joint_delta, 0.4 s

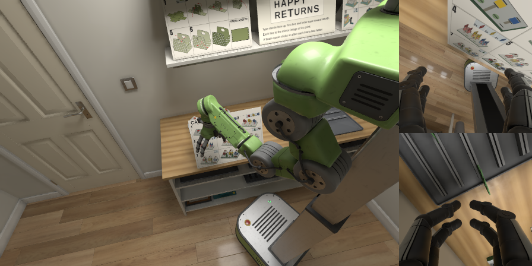R joints 33 12 21 71 136 128 -25, 476 -446 124, 3 1 -100, -60 80 -1, 14, tips 19 -15 147, 18 15 147, -18 15 146, -18 -15 147. L joints 4 -43 84 69 55 -142 142, 404 219 219, 0 0 -100, 0 -100 0, 126, tips 18 74 147, 18 -74 147, -18 -74 147, -18 74 147. Torso joints 841. Base. Camera -67 562 932, 59 -35 -73, -60 -79 -10

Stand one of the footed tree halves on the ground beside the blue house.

R616534497449503480223499t500500500i500500500m500500500r500500500 L500498507498504494504500 T497 B500500500
